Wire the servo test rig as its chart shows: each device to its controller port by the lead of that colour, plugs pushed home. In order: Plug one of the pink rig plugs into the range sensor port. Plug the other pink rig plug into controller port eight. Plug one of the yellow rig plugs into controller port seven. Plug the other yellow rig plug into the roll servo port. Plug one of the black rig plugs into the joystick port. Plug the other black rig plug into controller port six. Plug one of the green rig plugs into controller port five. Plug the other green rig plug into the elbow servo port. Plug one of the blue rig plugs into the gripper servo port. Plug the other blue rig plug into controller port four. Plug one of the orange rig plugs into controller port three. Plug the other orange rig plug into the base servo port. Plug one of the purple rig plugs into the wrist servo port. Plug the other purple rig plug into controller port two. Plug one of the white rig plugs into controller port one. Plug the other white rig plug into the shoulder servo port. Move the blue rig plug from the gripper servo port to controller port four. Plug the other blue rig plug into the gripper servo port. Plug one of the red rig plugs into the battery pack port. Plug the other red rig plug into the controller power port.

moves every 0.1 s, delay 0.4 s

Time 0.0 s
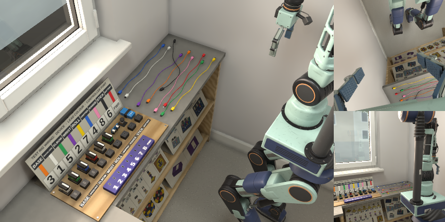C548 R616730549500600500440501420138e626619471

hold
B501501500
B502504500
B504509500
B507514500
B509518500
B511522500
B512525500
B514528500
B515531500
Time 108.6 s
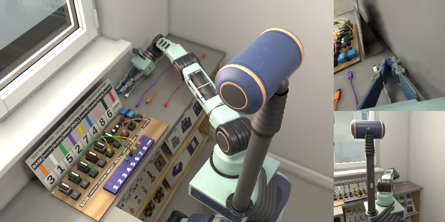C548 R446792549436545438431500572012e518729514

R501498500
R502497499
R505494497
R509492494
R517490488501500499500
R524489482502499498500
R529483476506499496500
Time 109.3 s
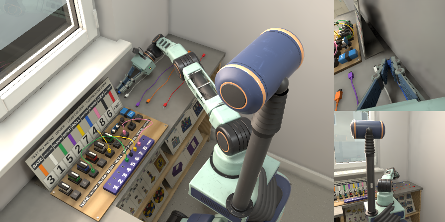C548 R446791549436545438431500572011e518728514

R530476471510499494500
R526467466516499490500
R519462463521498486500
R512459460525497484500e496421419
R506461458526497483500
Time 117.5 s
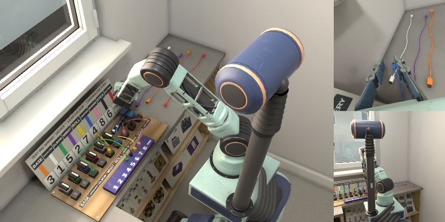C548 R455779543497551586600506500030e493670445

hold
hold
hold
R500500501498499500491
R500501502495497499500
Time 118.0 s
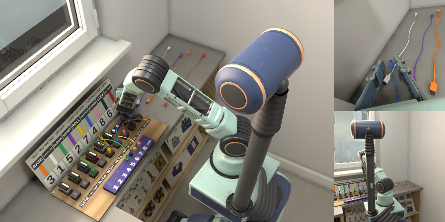C548 R456787546496550586600500505030e486677447

R501502504493496499500
R501504503494498499500
R501505502
R499506500
R500505500
hold
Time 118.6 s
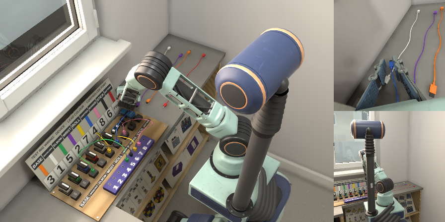C548 R456788547493555583600499509021e489675449

R500501500
hold
R500500500500500500479
hold
hold
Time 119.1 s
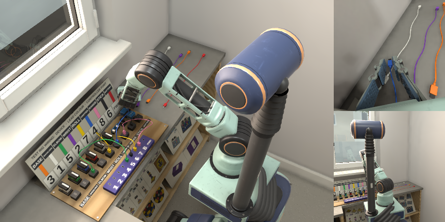C548 R456790547493557582600499509021e488676450

hold
hold
hold
hold
hold
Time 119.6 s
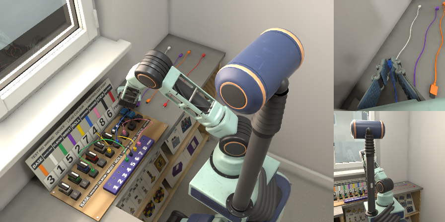C548 R456790547493557582600499509012e488676450

R500496499499502503500
R499490498498505506500
R500481495497510510500
R500473491496515515500
R501465486496519519500
R502459483495522522500
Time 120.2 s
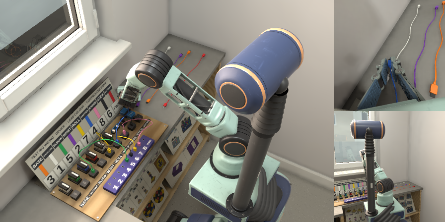C548 R456789547493558581600502507011e489675450

R503457479495524522500
R504458477495524522500
R503457476496525522500
R503458476496525522500
R503461475497526522500
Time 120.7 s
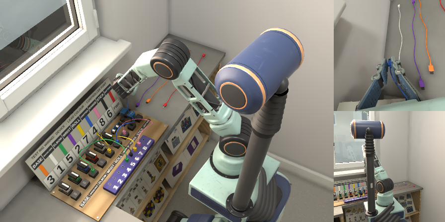C548 R456771540499563578590534474011e501663447

R503464474497526521500
R502465473498527520500
R502467473499528519500
R501468473499528519500
R502470473499528519500
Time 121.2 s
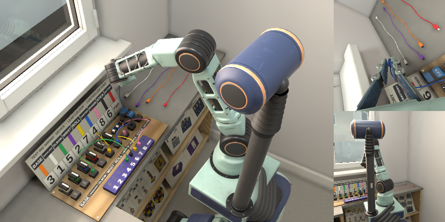C548 R458749527505569572549561438011e517652441

R502469473500528519500
R501469473500528519500
R500472472500528519500
R498475472500528518500
R495479471501529516500
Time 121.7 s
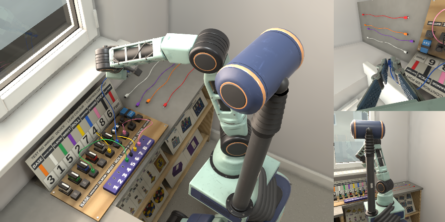C548 R459731512514575565488566426011e526648437

R493483470503530515500
R490487469504530515500
R489488468503530515500
R489489468503530514500
R489490468503530514500
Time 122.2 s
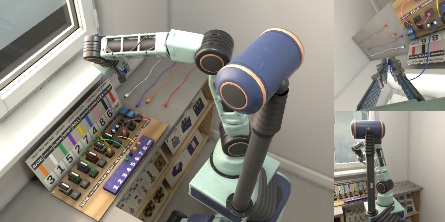C548 R458718496519580557433553449011e529647434

R490495468503528514500
R492501468503526513500
R495513466503522511500
R498526465502518508500
R502539463502514506500
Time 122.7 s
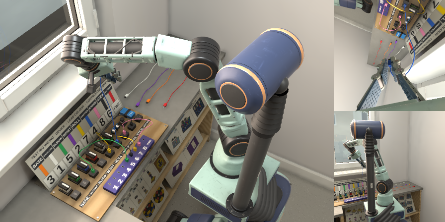C548 R452711478527583549405531499011e521650430

R503547463501511505500
R504551463501510504500
R504550465501510504500
R504550468501508503500
R504546473500506503500e489508485
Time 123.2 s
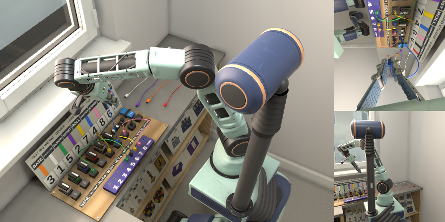C548 R450725459529585544407515534011e518652425

R503545480500504502500
R502542486
R501543490499501501500
R501540491
R501535493
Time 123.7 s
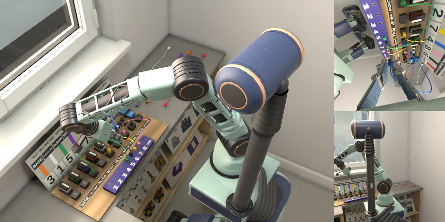C548 R452752442531586541413509548011e513656418

R500530495
R500521497
R501512498
R501505498
hold
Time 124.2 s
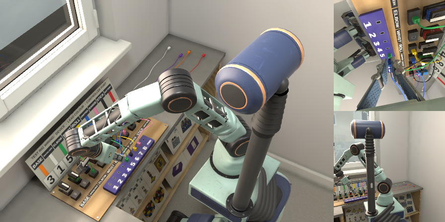C548 R453773437531586541413508549011e505662413

R499500500
hold
hold
hold
hold
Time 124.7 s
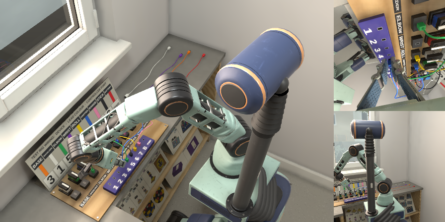C548 R453778436531586540413508549011e502664411

hold
hold
hold
hold
R500504498501500501500
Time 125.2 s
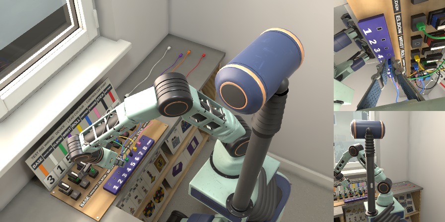C548 R453778436531586540413508549011e502664411

R499507496502500502500
R499508496502499501500
R500506499
R501507500500500500500
R500508500
hold
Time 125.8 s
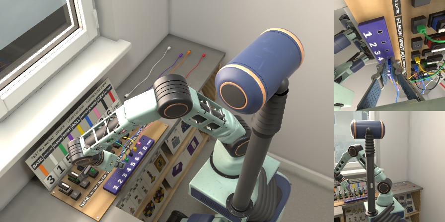C548 R453780435529586542413506549011e502664410

hold
R500504501
hold
hold
R500506501
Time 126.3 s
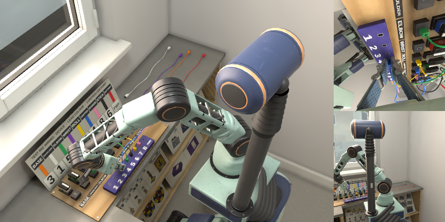C548 R453782435529585543413505549011e500666409

R500508501
R500508501
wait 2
R500503501
R500501500500500500510
R500500500500500500509
hold
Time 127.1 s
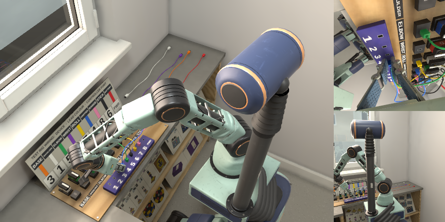C548 R453783435529585543413505549011e500666409

hold
hold
hold
hold
hold
hold
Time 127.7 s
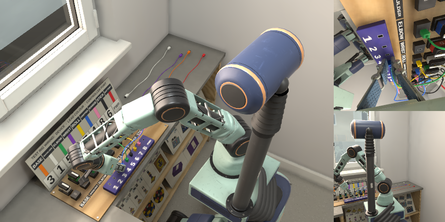C548 R453783435529585543413505549011e500666409

R500496500
R500489500
R500479501499500501500
R500470503498500501509
R502461509496500502500
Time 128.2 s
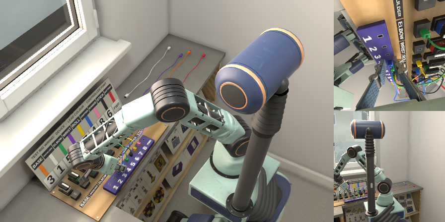C548 R453783435529585543413506549020e500666409

R504456515494501504500
R508459525490501506500
R509466534486501508500
R512476544483501510500
R514486550481501511500
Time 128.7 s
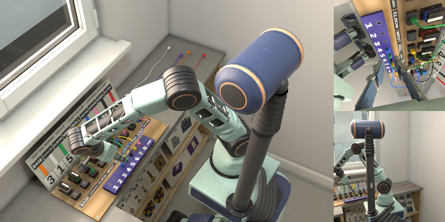C548 R453767437526588539413505549029e508659413

R514493554480501512500
R514498557480502513500
R515500557480501513500
R515500558480501513500
R514500558480501513500
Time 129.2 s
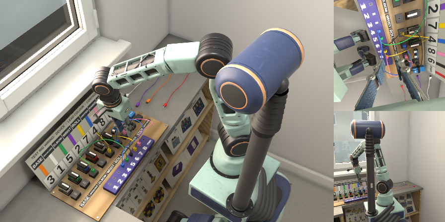C548 R459753460510599510413504549029e529647430

R514500558479501513500
R514505556480501513500
R513512555480501513500
R512521551480501513500
R511529547480501513500
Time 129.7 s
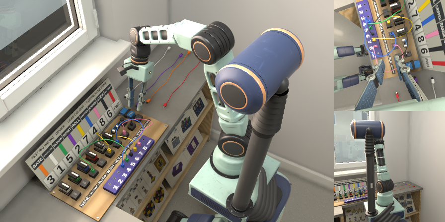C548 R468753492485595472414501550029e529648445

R511535544481501512500
R510540540482501511500
R508540532486501509500
R507540527489501507500
R504534519493501505500
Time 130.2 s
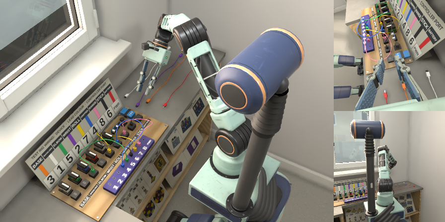C548 R475763520464571440414500552029e517668481

R502529512496501502500
R500520506498500501500
R500512503
R500506501
hold
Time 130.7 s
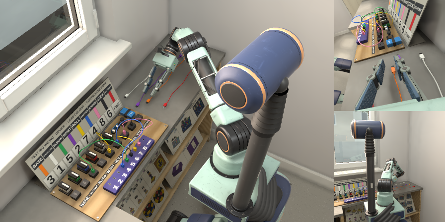C548 R480783535455551427415500553029e521701509

hold
hold
R499501499500500500490
R498502498
R498503497
R498504498
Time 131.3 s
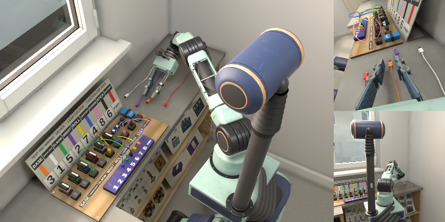C548 R480788537454550426415500553029e522709512

R499505499
R500506500
R500506500
R500506500
R500506499
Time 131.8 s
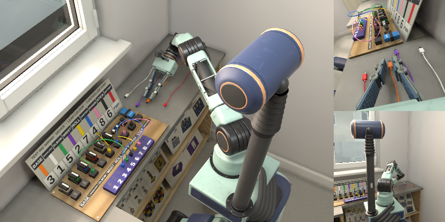C548 R479789536454550426415500553019e522709512

R499505498
R500500500
hold
hold
hold
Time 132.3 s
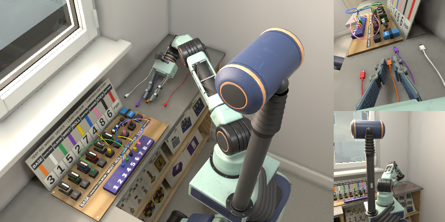C548 R479792536454550426415500553019e522711513

hold
hold
R500500500500500500490
R500500500500500500490
R500500500500500500482
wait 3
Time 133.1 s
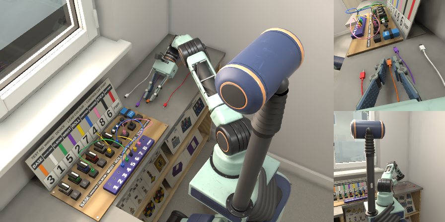C548 R479792536454550426415500553018e522711513

hold
hold
R500496498501500499500
R500491496503500498500
R501482493505500497500
R504474488507499495500
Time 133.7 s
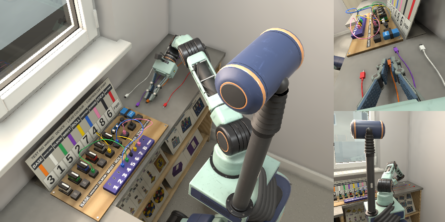C548 R479792536454550426415500553011e522711513

R508467481510499491500
R511462474512499489500
R515458467513498487500
R519458462514498486500
R518461459514497485500
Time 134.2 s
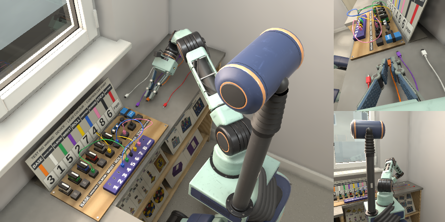C548 R480785533456557430415500553011e520698507

R513465459514497485500
R503473456514497484500
R493482454515496484500
R482491451516495484500
R475496450517496485500
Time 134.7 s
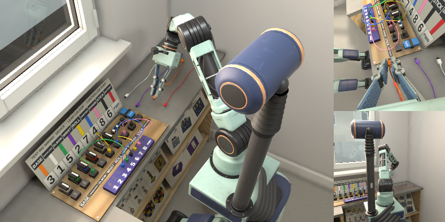C548 R488764515473581447415506552011e520663476

R471498449518496486500
R470498447519496487500
R471499449519496489500
R471500448519496490500
R471500449519496492500e479506473
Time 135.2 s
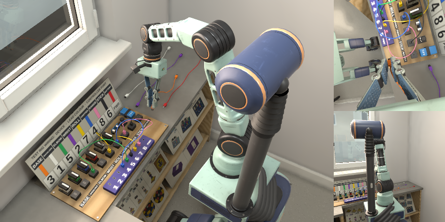C548 R482755489501596473415515550011e530648446

R471502448519497493500
R473506448518498495500
R475510451517498496500
R479516458514498498500
R483523465511499500500
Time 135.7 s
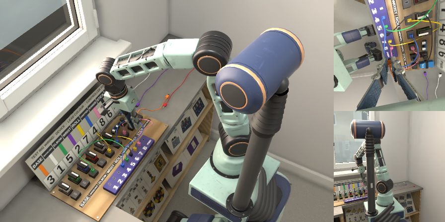C548 R465754461522597511414515549011e527648431

R489529477507500502500
R493533485504500503500
R495532490
R497529492500499502500
R498520495
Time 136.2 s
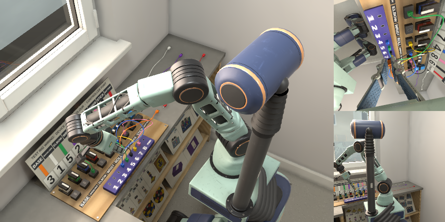C548 R453761436528588539413506549011e511657414

R499511498500500501500
R499505499
hold
hold
hold
